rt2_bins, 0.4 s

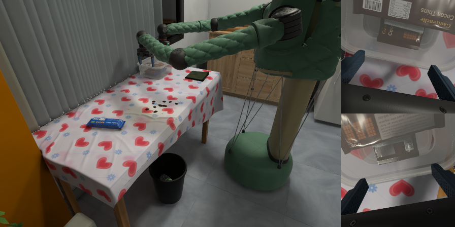R 884 -224 870, 2 10 -99, 96 -26 -1, 110. L 943 -9 870, -3 -10 -99, -96 27 0, 110. Base. Camera 324 1451 1430, 24 -80 -54, -96 -27 -3

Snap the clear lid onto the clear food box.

0 122 113 123 104 133 128 0 130 144 123 152 121 128 0 128 128 128
